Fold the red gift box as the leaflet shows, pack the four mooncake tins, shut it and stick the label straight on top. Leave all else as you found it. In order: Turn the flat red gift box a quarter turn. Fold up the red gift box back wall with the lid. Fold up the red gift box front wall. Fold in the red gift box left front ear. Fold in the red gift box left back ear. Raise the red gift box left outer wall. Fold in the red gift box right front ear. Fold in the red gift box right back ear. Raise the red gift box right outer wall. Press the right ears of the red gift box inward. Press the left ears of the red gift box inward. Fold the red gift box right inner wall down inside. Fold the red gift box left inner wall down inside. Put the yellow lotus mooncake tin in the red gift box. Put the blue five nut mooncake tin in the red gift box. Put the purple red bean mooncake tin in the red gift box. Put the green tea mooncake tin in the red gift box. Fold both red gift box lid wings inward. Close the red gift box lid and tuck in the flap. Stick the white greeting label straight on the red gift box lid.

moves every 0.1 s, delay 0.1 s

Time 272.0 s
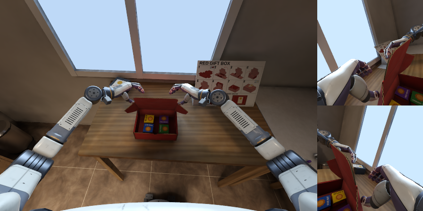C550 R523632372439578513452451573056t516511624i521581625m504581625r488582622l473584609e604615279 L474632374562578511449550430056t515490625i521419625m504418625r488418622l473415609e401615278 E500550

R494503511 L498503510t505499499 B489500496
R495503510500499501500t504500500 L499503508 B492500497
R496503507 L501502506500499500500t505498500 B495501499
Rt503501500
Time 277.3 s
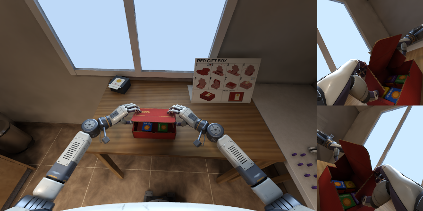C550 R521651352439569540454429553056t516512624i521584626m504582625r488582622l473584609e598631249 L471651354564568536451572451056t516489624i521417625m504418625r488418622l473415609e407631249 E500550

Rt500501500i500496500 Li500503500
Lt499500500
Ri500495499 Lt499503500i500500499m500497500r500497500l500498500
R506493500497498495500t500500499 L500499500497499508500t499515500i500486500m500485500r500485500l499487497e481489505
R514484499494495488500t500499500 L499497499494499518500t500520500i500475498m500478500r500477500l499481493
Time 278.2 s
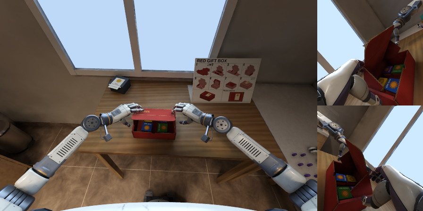C550 R528645350452582530437444554054t515512624i521580625m504582625r488582622l473584609e615616258 L469651352541586531434551445096t515511623i521393624m504395626r487395622l472399604e393620255 E500550

R502468482490493480500i500502500 L499489497491496529500
R500469481490493480500i500503500 L499489498491497529500i500503501
R497469482489494480500 L501489499490497529500
R494470481489495479500 L501489499490497530500i500506502
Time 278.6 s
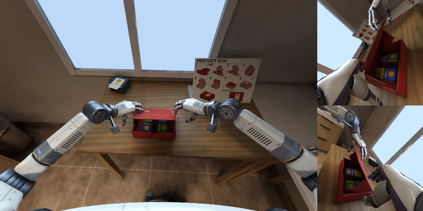C550 R531634344473595515421470553054t515512625i521580625m504582625r488582622l473584609e621606268 L468647351505598521423517438096t515513623i521390622m504394625r487394621l473399604e393616266 E500550

R486475479490501482500 L503490499490497530500i501507502
R477483477492509486500 L504490499490497530500i501507502
R470494478496516492500 L506489499490497530500i501507502
R469503483500521498500 L507489498490497530500i501506502
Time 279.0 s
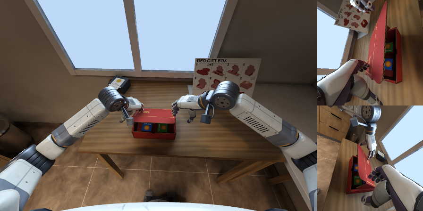C550 R527625335497600502417496556055t515512625i521581625m504582625r488582622l473584609e616602280 L467643350467594508427479435096t515513623i521393623m504394625r487394621l473399604e403613283 E500550

R470509486502523502500 L505491498492498523500i501506502
R470511487503524504500 L502494498495499513500i501507502
R469512487504523505500 Li500506502
R468511488505523504500 Li500506502
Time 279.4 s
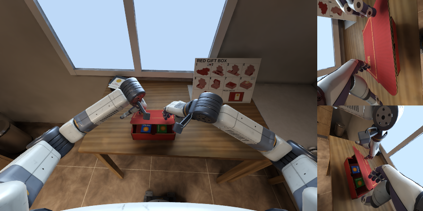C550 R515627329498600504437496577055t515512625i521581625m504582625r488582622l473584609e605610283 L468638349440580498439453436096t515513623i521398625m504394625r487394621l472399604e414609295 E500550

R475517485504518503500 L502502504i500506501
R486528481e489519483 L508504512i501505501
R496539478e503514475 L518508524i500498500
R499542480500500500500e508511474 L528511532i500491498
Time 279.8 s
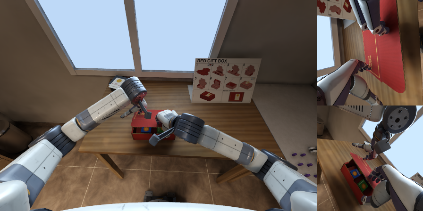C550 R506634324495599510457489590055t515512625i521582625m504582625r488582622l473584609e595620280 L469639351440580497439452436096t515513623i521405627m504394625r487394621l472399604e417608297 E500550

R498543483i500499501 L533515538i500490497
R497544487501500501500 L534518539i500493498
R496545490502500501500 L530522538
R496544493502500501500 L524527535
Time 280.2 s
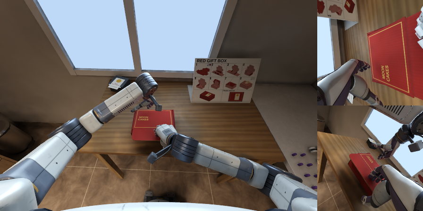C550 R505650317495599510457489590055t515512625i521582626m504582625r488582622l473584609e597625270 L480644364439580497440451437096t515513623i521395624m504394625r487394621l472399604e430606304 E500550

R493538497503500501500 L516528523
R489531501504500502500e494507491 L509527505
R487525505504500502500m500501501e492506495 L503519495
R488521508503499502500i500500499 L500510495
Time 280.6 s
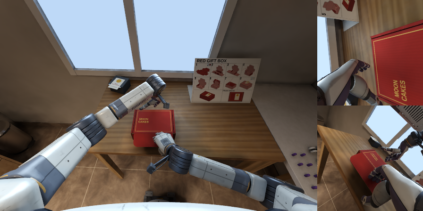C550 R502664316493599515458483589054t515512625i521581626m504581624r487581621l473584609e596628263 L487654373439579497440451437096t515513623i521394624m504394625r487394621l472398604e441605306 E500550

R492512512504499503500m500501501r500504501
R497503514505500503500r500505501
R501492513506500504500r500506501
R502483512508500504500r500508501
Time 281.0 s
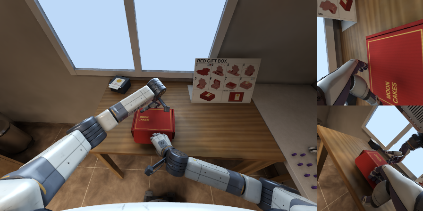C550 R499669319490597521458476587054t515512625i521581625m504581625r488577621l473584609e595630261 L488657372440580497439452436096t515513623i520393624m504394625r487394621l472398604e441607305 E500550

R502476512509500505500r499509501
R502473512510500505500m500502500r499509501
R502475513509500505500r499504500 Li502502500
R501480514509500504500r500498500e505497501 Li502502501
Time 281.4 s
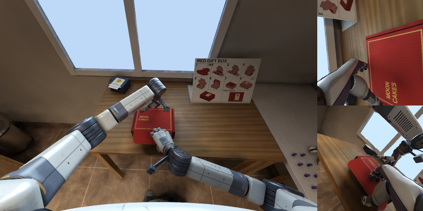C550 R499661323484593532459464584055t515512625i521581625m504582625r488586622l473584609e596629260 L488657372440580497440452436096t515513623i520393624m504394625r487394621l472398604e441607305 E500550

R501489513509501504500r500496500e503499499 L500501499500501500500
R500499510509501504500m500499500 L499501499501501499500i502500500
R500505505506500503500t500500499r500498500
R500504503i500499500r500494500l500495500
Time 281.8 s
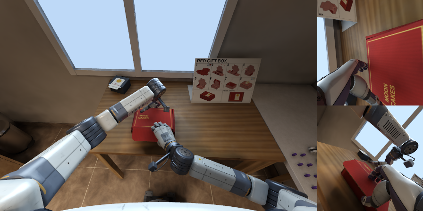C550 R499656328479587544463451579056t516510625i521581625m504582625r487583622l473584609e597629258 L488657372440580498439453436096t515513623i520393624m504394625r487394621l472398603e440607304 E500550

Rt500506499i500497500r500493500l500494500
Rt500511500i500495500m500499500 Li503501500
Rt499508500i500497500
Rt499505500i500498500m500498500r500498500l500498500
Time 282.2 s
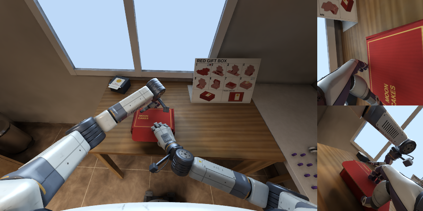C550 R499656328478586545463449578053t516512624i521579625m504581625r487577622l473579609e598629258 L487657372441580499439454436096t515513623i521395624m504394625r487394621l472398603e440607304 E500550

Rt499503500
R499501496499502500500t499502500m500498500 Li503500500
R495502486497505499500t499501500i500501500
R488504476494509498500 Li502499500
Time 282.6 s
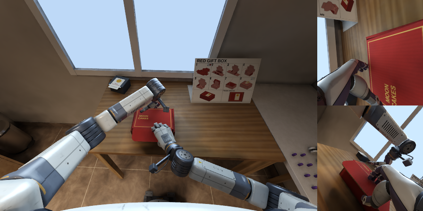C550 R499656327478586545464450578051t516514624i521577625m504581625r487576622l473577609e597629257 L487657372441580499439454436096t515513623i522396625m504394625r487394621l472397603e440607304 E500550

R480508472493512497500t499499500i500504500m499500500r500506499l500507500
R479514476493514497500t499497500i500504500m500501500l500505500 Li501497499
R484520483494515498500r500506500l500505500e462516484
R492525493495514499500t500498500l500503500 L501500500500500500500
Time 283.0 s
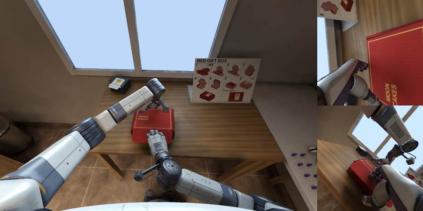C550 R493660318488591541476458587054t515513624i521581625m504582625r487581621l472582609e586636251 L487657372441580498439453436096t515513623i522394624m504394625r487394621l472397603e440607305 E500550

R497528502496511499500m500500501l500502500
R499527510497507499500 L501500500i500499499
R500521515499504500500
R501513517502501500500m500499501
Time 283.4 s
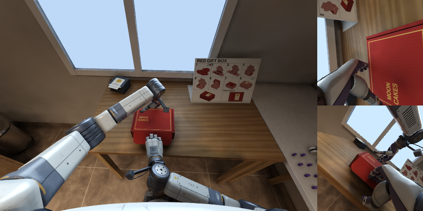C550 R492670320494592539488461591055t515512624i521582625m504582625r487582622l472584609e575639248 L487657372441580499439454436096t515513623i522394624m504394625r487394621l472397603e440607305 E500550

R502504518505500501500
R502495518507500501500
R502486518508500501500r500504500 Li502499500
R502483515507500501500i500504501m499506502r500506500e504498509 Li503500500
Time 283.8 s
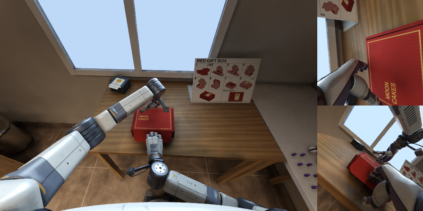C550 R492668325494588546488453588051t515512624i521579625m504577625r488578621l472584609e575639249 L487656373441581499439454435096t515513623i519393624m504394625r487394621l472397603e440607305 E500550

R502489509m499508502r500507500 Li503500500
R501496505i500504501 Li504501500
Rm500509501r500503501 Li504502501
Rm500510501 Li504503501
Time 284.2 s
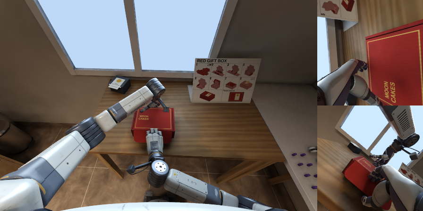C550 R492665326493587549489450586053t515512624i521582626m504578625r488585621l472584609e576639250 L487656373441581499439454435096t515513623i519392623m504394625r487394621l472397603e440607305 E500550

Ri501502500m500510501r500499500
Rm500510501r500499500 Li505504502
Rr500498500 Li505504502
Ri500500499
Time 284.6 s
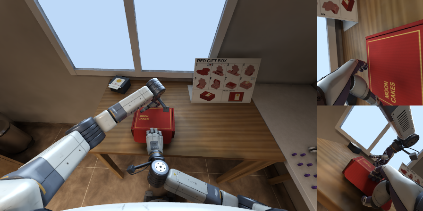C550 R492665326493587550489450586055t515512624i522583626m504581625r488583622l472584609e576639250 L487656373441581499439454435096t515513623i520392623m504394625r487394621l472397603e440607305 E500550

Rm500509502
Ri500499500 Li504506502
R501501501503500500500i500499500m500509502
R501499495510500501500 Li504506502
R501498491514500502500m500509502
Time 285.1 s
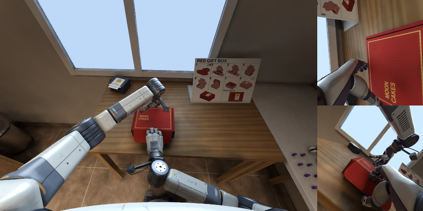C550 R492665326493586551489449585055t515512624i521583625m504581625r488582622l472584609e576639250 L487656373441581499439454435096t515513623i521393624m504394625r487394621l472397603e440607305 E500550

R500498492 Li504505502
Rm500499500
R500499500m500494499
Rm500493499 Li501502500
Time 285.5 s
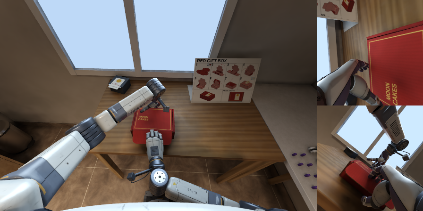C550 R492664324492579561490439578059t515512624i521582625m504589627r488582622l472584609e577639247 L488656372441581499439454436096t515513623i523396625m504394625r487394621l472397603e440607305 E500550

Rm500493499 Li501501500
Rm500494499 Li500500499
Rm500495499
Rm500496499 Li499501500
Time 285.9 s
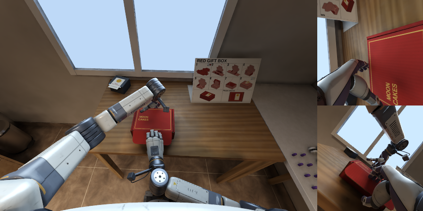C550 R492664324492579561490439578056t515512624i521582625m504583626r488582622l472584609e577639247 L488656372441581499439454436096t515513623i523397625m504394625r487394621l472397603e440607304 E500550

Li499504501
Rm500497500 Li499506502
Rm500498500 Li500507502
Li500507502
Li500507502
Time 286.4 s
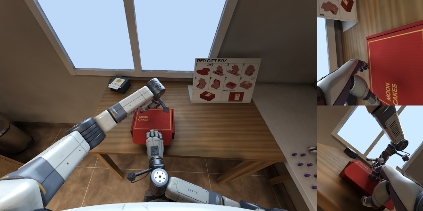C550 R492664324492579561490439578055t515512624i521582625m504580625r488582622l472584609e577639247 L488657372441581499439454436096t515513623i521400625m504394625r487394621l472397603e440607304 E500550

hold
Rm499501501
Li500503500
Rm499502501 Li500502500
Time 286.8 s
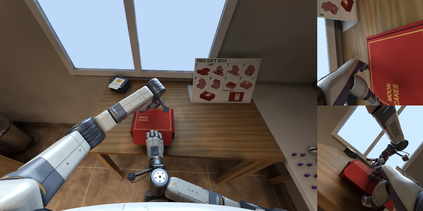C550 R492664324492579561490439578054t515512624i521582625m503580625r488582622l472584609e577639247 L487657372441580498439454436096t515513623i520404626m504394625r487394621l472397603e440607304 E500550

Rm500502501
Rm500503500 Li501500500
hold
Rm500503500
Li501502500
hold
Rm501501501 Li501502501
hold
Li500503501
hold
Rm500499500 Li500504501
Li501502500
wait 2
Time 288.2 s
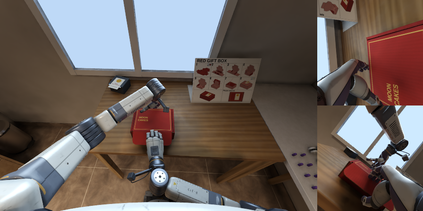C550 R492664324492579561490439578056t515512624i521582625m504583626r488582622l472584609e577639246 L487657372441580498439454436096t515513623i521404626m504394625r487394621l472397603e440607304 E500550

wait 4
Li500502501
hold
Rm499499500 Li500503501
hold
hold
hold
Rm500498499
Li501502500
hold
hold
Li501501501
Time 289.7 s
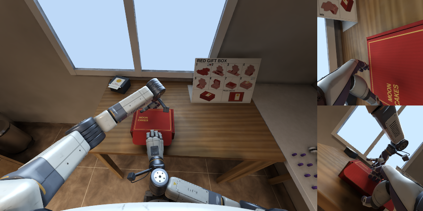C550 R492664324492579561490439578055t515512624i521582625m504581625r488582622l472584609e577639247 L487657372441580498439454436096t515513623i521405626m504394625r487394621l472397603e440607304 E500550

Rm501499501
hold
Li500500499
R499502500503500500500t500492500i500508500m500509500r500508500l500507499 Li500499499
R499505500508501501500m500511500 Li500497499
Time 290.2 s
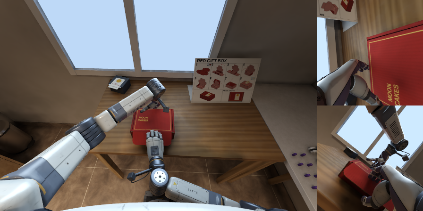C550 R492664324492579561490439578055t515512624i521582625m504581625r488582622l472584609e577639246 L487657372441580498439454436096t515513623i521404627m504394625r487394621l472397603e440607304 E500550

R498507502512501502500m500512500 Li501499500
R499505508511500502500m500504500l500502500
R500501513508500501500
R501496516505500500500m500498500 Li500501500
